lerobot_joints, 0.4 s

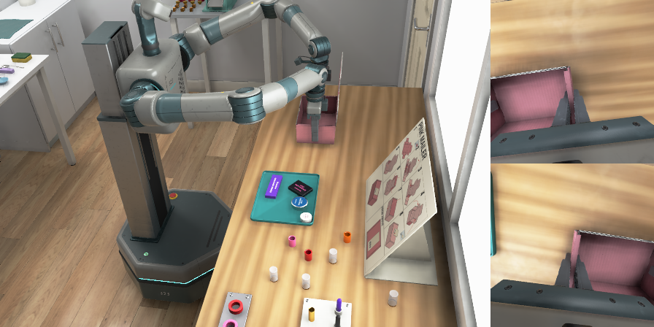R joints 103 18 -104 83 -77 82 -117, 664 -54 29, 1 0 -100, -1 100 0, 9. L joints 112 27 -118 89 110 -74 55, 662 161 34, 1 1 -100, -1 100 1, 10. Torso joints 546. Base. Camera 786 -1623 1104, -20 77 -60, 98 19 -8
{"right_j1.pos": 102.9, "right_j2.pos": 17.7, "right_j3.pos": -103.5, "right_j4.pos": 83.2, "right_j5.pos": -77.2, "right_j6.pos": 81.6, "right_j7.pos": -117.4, "right_grip.pos": 7, "left_j1.pos": 111.9, "left_j2.pos": 26.7, "left_j3.pos": -117.7, "left_j4.pos": 88.7, "left_j5.pos": 110.0, "left_j6.pos": -74.0, "left_j7.pos": 54.9, "left_grip.pos": 7, "t1.pos": 546.1, "forward.pos": 0.0, "left.pos": 0.0, "turn_left.pos": 0.0}

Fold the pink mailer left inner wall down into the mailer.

{"right_j1.pos": 102.9, "right_j2.pos": 17.7, "right_j3.pos": -103.5, "right_j4.pos": 83.0, "right_j5.pos": -77.2, "right_j6.pos": 81.7, "right_j7.pos": -117.5, "right_grip.pos": 38, "left_j1.pos": 110.9, "left_j2.pos": 26.4, "left_j3.pos": -117.9, "left_j4.pos": 88.1, "left_j5.pos": 110.2, "left_j6.pos": -73.5, "left_j7.pos": 54.7, "left_grip.pos": 36, "t1.pos": 545.0, "forward.pos": 0.0, "left.pos": 0.0, "turn_left.pos": 0.0}
